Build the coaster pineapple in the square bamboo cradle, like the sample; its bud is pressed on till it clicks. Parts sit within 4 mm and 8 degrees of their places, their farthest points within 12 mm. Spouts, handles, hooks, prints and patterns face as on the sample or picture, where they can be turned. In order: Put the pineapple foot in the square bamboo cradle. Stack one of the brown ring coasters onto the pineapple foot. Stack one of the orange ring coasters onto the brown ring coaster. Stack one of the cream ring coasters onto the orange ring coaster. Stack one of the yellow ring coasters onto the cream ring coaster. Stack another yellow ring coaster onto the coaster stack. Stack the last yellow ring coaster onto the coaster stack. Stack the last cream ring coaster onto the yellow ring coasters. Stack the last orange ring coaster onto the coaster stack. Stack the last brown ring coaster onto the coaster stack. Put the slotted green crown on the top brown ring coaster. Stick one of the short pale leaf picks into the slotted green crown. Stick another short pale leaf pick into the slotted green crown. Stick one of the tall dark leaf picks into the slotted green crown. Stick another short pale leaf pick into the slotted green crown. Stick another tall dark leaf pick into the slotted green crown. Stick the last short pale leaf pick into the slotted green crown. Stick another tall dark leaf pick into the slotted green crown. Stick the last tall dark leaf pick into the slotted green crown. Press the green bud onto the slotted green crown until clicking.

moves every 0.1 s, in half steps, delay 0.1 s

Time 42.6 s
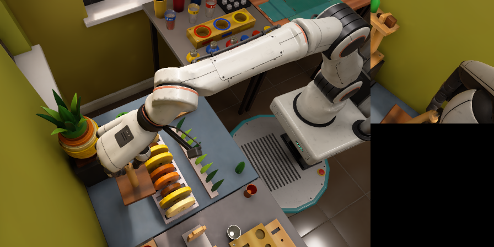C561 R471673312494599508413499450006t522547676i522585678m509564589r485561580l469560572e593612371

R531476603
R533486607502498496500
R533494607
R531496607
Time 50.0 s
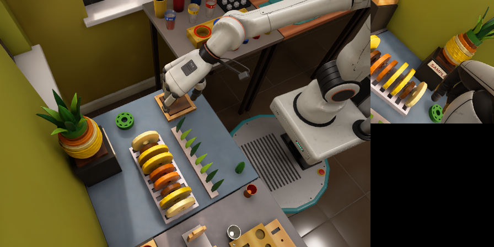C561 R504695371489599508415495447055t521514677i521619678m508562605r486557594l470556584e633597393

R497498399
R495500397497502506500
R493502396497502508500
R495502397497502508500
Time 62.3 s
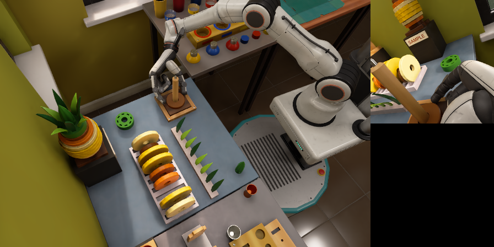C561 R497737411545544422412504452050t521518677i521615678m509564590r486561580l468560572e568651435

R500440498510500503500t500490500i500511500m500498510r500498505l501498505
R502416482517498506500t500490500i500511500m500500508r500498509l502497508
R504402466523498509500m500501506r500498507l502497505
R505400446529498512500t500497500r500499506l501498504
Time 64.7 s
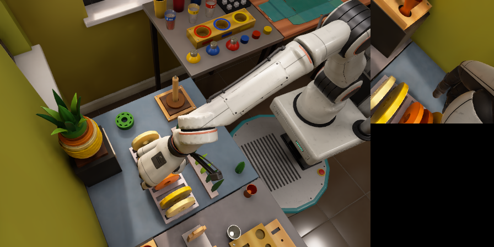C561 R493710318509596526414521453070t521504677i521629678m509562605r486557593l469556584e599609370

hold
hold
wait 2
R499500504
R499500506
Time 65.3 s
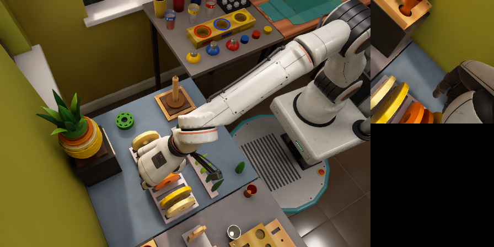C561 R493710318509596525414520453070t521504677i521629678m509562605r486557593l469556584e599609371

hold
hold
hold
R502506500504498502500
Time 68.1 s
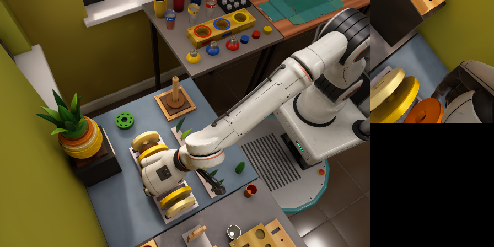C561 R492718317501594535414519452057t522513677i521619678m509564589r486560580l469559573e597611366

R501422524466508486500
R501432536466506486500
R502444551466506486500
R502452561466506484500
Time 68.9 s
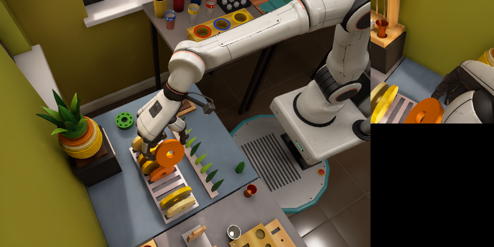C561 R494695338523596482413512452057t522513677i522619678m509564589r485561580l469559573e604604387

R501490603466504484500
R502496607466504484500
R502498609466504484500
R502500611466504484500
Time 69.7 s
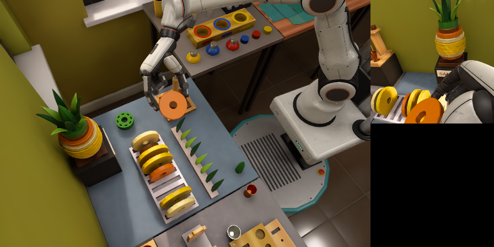C561 R495692378537570439412505452057t521513677i522619678m509564589r485561580l469559573e592610406

R505504605466500484500
R505504605466500484500
R504504595468500486500
R504506581472498486500
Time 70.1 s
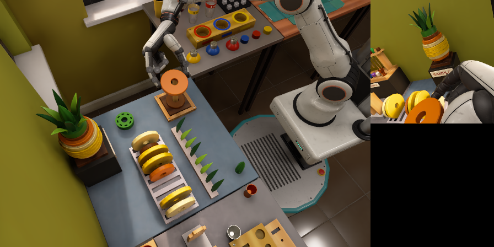C561 R496691400542549424412502452057t521513677i522619678m509564589r485561580l469559573e582622421

R505504559479498489500
R506502535487498492500
R504500515
hold
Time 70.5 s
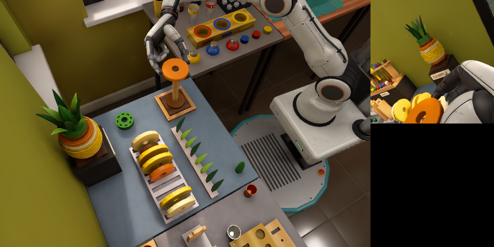C561 R496691411545535418412500452057t521513677i522619678m509564589r485561580l469559573e577633430

hold
Rt502522498i501477498
hold
hold
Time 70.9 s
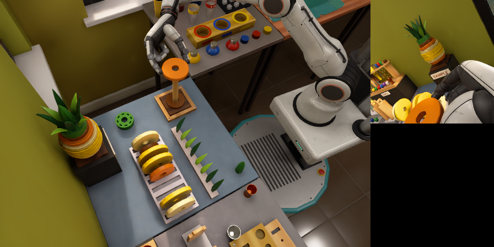C561 R496691411546535418413501451057t522513677i521619678m509564589r485561580l469559573e576634431

hold
hold
R505496495
hold
hold
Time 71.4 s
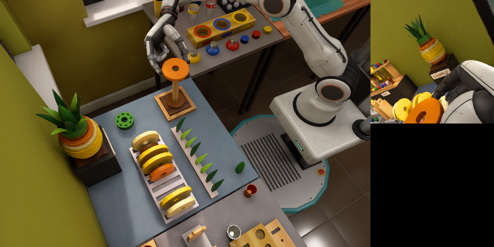C561 R496691411546535418413501451057t522513677i521619678m509564589r485561580l469559573e576634431

hold
R502510498i502478498
R502522498498500500500
R502530498
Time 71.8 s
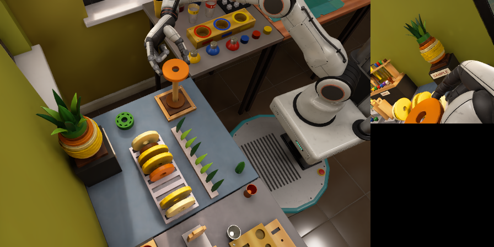C561 R496692411546535418413501451057t522513677i521619678m509564589r485561580l469559573e576634431

R502534500
R502532500
R504530501
R504526499
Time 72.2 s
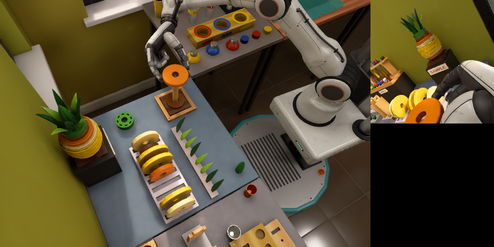C561 R496700411546534418413500451057t522513677i521619678m509564589r485561580l469559573e574637432

R502532498
R502544498
R502558498
R502570498
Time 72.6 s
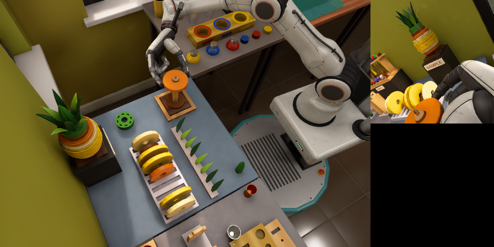C561 R496708411546534418413500451057t522513677i521619678m509564589r485561580l469559573e572641433

R502578498502502500500
R502578498
R504572499502500502500t501521498i502479498
R504558499
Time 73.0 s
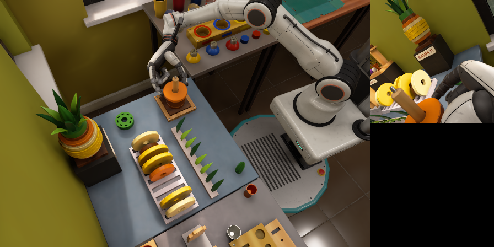C561 R496726411546534418413501451057t522513677i521619678m509564589r485561580l469559573e568650436

R502542498
R502528500
R502520500
R502510498
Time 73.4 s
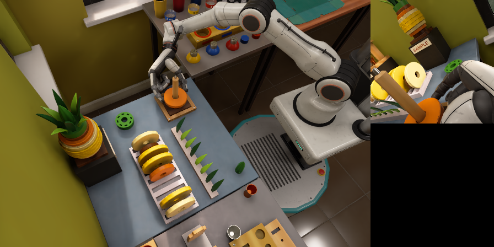C561 R497735411546534418413500451057t522513677i521619678m509564589r485561580l469559573e566656437

R502500498502502500500
hold
Rt501520499i502480499
hold
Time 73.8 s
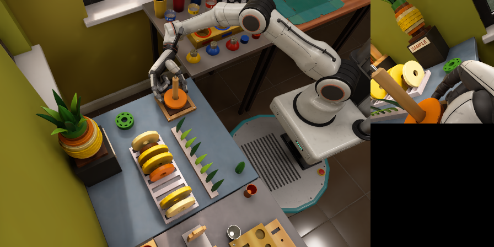C561 R497736411545535418412501452057t522513677i521619678m509564589r485561580l469559573e566656437

hold
R502498500t501522498i501479498
Rt501523498i501477498
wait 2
R502498500t500512500i501489500
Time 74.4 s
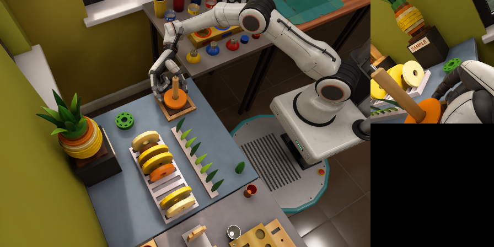C561 R497736411545535418412501452057t522513677i520619678m509564589r485561580l469559573e566656437

Rt500501500i501500500
Rt500499500i500501500
Rt500499500i500501500
R502498498t500498500i500501500
Rt500497500i500502500
R499488504t500492500i500508500m500498506r500499502l501498503
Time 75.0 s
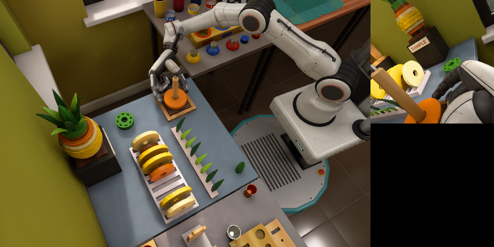C561 R497736411545535418412501452061t521510677i521621678m509564589r485561580l469559573e566657437

R497476510t500497500i500503500m500499508r501495505l501496505
R497458510502498502500t500495500i500506500m500499508r500497508l501498508
R497444506504498502500t500494500i500507500m500500509r500499505l500500505
R499420494508500503500i501507500m500499508r500500503l501500503
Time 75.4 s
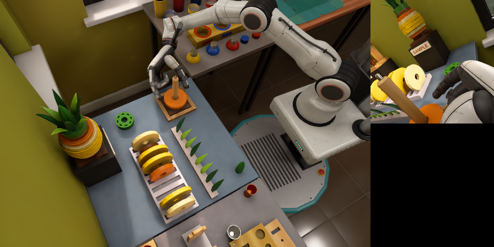C561 R496730413546536419413500451071t521504677i521629678m509563598r486557587l469556580e567655437

R503404478512500504500r500500503l501500502
R506400454519500507500m500500503l501500502
R506410434525498509500r500500503l500500503
R507426410531498512500r500500503
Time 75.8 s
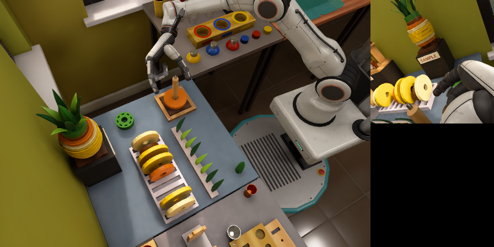C561 R496709404543549425413503452078t521499677i522634678m509562605r486557591l470556583e576632427

R509452398532498514500r500500503
R508470388534498515500
R509484386534498515500
R509494384534498515500
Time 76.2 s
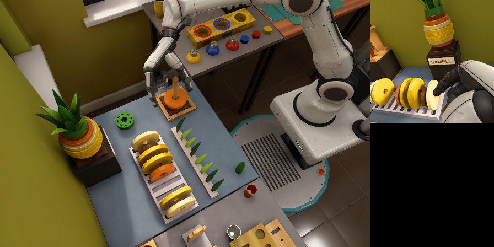C561 R496703385539568438413506451078t521499677i522634678m509562606r486557594l469556584e584618414

R509500384534498514500
R511502384532498514500
R511502384532498514500
R509504384534496514500
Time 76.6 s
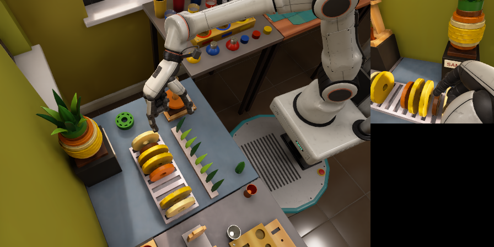C561 R498705361533585459413510451078t521499677i522634678m509562606r486557594l469556584e596608399

R509506384534496514500
R511506384532496514500
R511506382532496516500
R511504384532496516500
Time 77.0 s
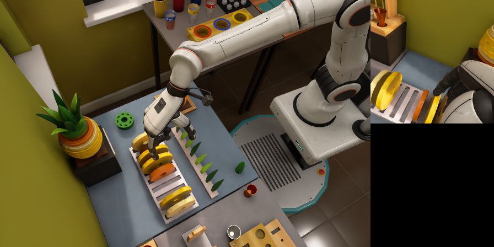C561 R499707337526595483414515452078t521499677i522634678m509562606r486557594l469556584e603604388

R513506381532494514500
R517508383532494514500
R519506385530494514500
R519504396527494511500
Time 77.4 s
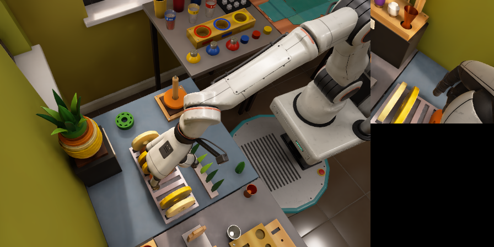C561 R501709310514598511414518452078t521499677i522634678m509562606r486557594l469556584e603607373

R520504408523496511500
R516502436517496508500
R513498463509498505500
R506498487
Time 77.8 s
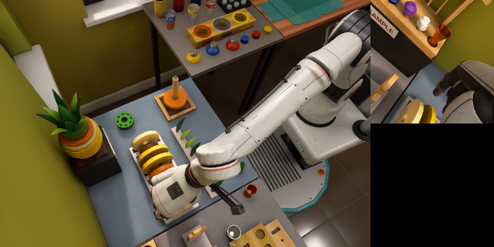C561 R504709296508597525414520453078t521499677i522634678m509562606r486557594l469556584e601610364

hold
hold
R502498502500498500500
hold
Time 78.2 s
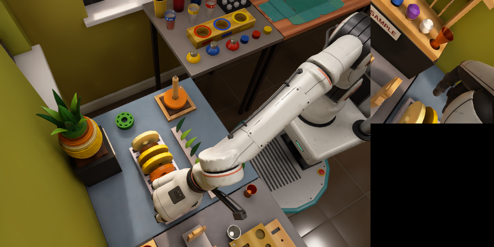C561 R504709295508597525414519453078t521499677i522634678m509562606r486557594l469556584e601611363

R502498502500500500500
R501500504
R502506502502500502500
R502516502507498505500
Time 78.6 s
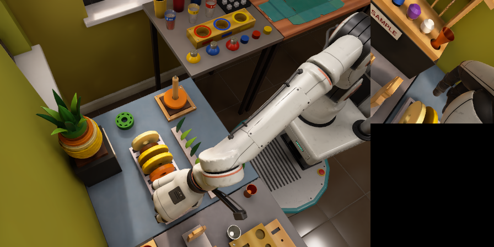C561 R504709295508596525414519453078t521499677i522634678m509562606r486557594l469556584e601611363

R502534500513498506500
R502550500515498508500
R504554501513496508500
R504546502507498505500
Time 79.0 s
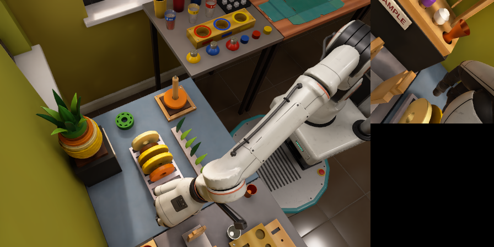C561 R504718295503594534414520453078t521499677i522634678m509562606r486557594l469556584e600613359

R502538502
R502528502t500502500i500497500
R502516502t500507500i500492500
R502508502t500511500i500488500
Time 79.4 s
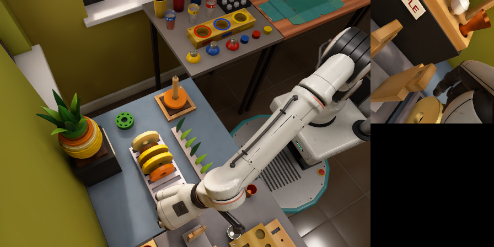C561 R504726296501593537414520453075t521500677i522632678m509562606r486557594l469556584e598615356

R502504502t500502500i500497500
Rt500513500i500487500m500500497r500500497l501500498
Rt501527499i501474499m500499495r500500496l501501496
Rt502538497i502464497r500500496
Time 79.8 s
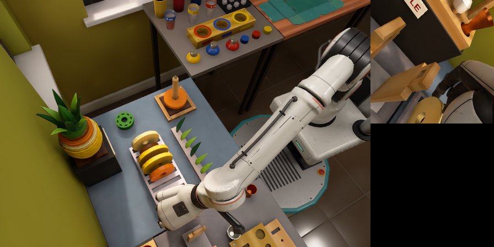C561 R504726295501593536414520453065t521507677i521624678m509562604r486557592l470556583e598615356

Rt503535497i503465497m500500495r500500496l501501496
Rt503536497i504464497m500500495r500500496l501501497
Rt502534497i503466497m500500496r500501496l500501497
Rt502532497i502468497m500500496r500501496l500501497
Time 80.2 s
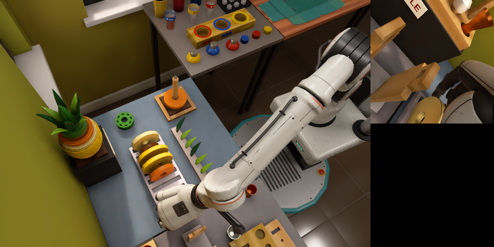C561 R504726295501593536414519453063t521508677i522624678m509561596r486557586l470558578e598615356

R499498504t502530498i502470498m500500496r500501496l500501497
R499486504t502529498i502471498m500500496r500501496l500501497
R501470504t502528498i502472498m500501496l500501497
R507446505496500499500t501527498i502473498r499502498
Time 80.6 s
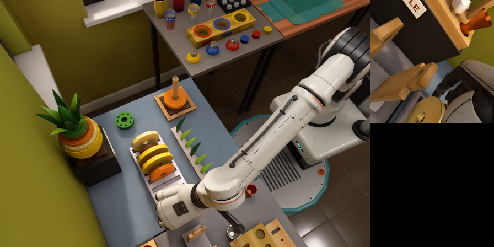C561 R504725296501593537414520453064t521508677i521624678m509562592r486558582l469559574e598615356

R515428510488502496500t501526499i502474499m500502498r499502498
R525414523479504491500t501525499i502475499
R533408539470506486500r500502499
R529414554466506486500
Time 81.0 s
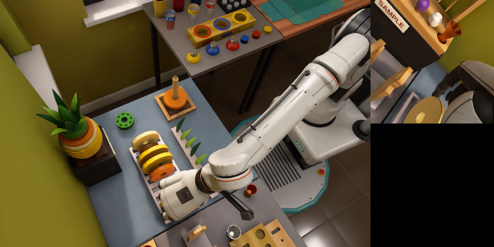C561 R508710298505596526414518452065t521508677i522624678m509564589r486560580l469560572e604609364

R522424565464506483500
R512440578464508483500
R505450589464508483500
R499464601464506481500
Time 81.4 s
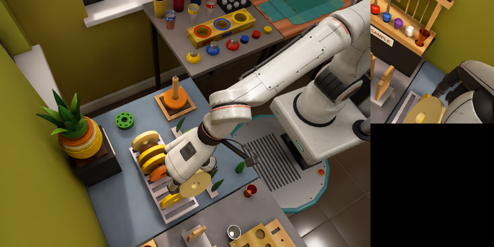C561 R513695311516599499413514452065t521508677i522624678m509564589r486561579l469560572e615601379

R490474608464504483500
R483486615466504484500
R479492620466504484500
R475500620468504486500
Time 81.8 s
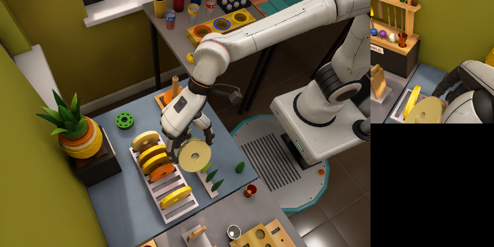C561 R512690333527592473413511452065t521508677i522624678m509564589r486561580l469560572e619599389

R472502621468504486500
R475504618468504484500
R477506618468504484500
R477506620468502486500
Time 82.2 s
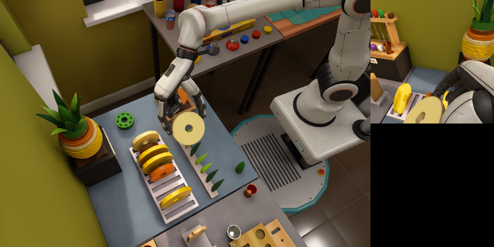C561 R507690357535579450413508452065t521508677i522624678m509564589r486561580l469560572e609601396

R477506618468502486500
R477508616468500484500
R477508618468500484500
R477508618468500484500
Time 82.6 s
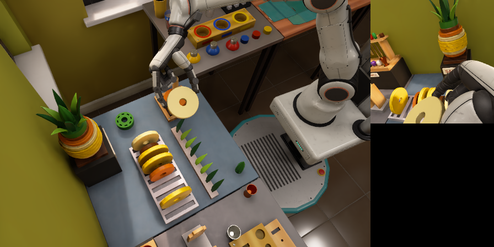C561 R502690381541561432413505451065t521508677i522624678m509564589r486561580l469560572e594610408

R477508616468500486500
R478510608468500486500
R482508592472500486500
R489506567479500489500
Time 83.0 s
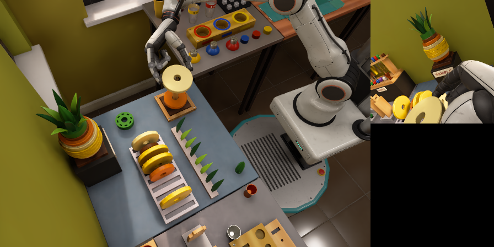C561 R497691404545540420413502451065t521508677i522624678m509564589r486561580l469560572e580626425

R495502542487500492500
R500500516
R501500504
hold
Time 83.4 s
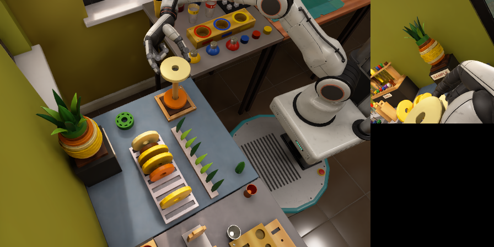C561 R496691412546531417413501452065t521508677i522624678m509564589r486561580l469560572e575636432

hold
hold
R502510498498500500500
R502524496
R502532496498500498500
